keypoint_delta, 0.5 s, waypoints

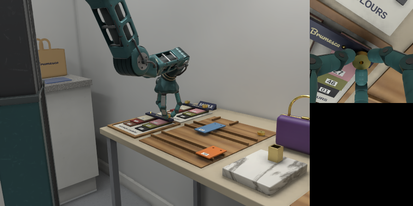R 38 349 1193, 0 100 -1, 65 -1 -76, 21, tips 0 -18 152, 16 9 151, -17 10 152. Base. Camera 1193, -1 24 97, 100 4 0

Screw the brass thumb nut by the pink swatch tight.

R500499499532499514465499486t500499500i501501500m499501500 B500500500
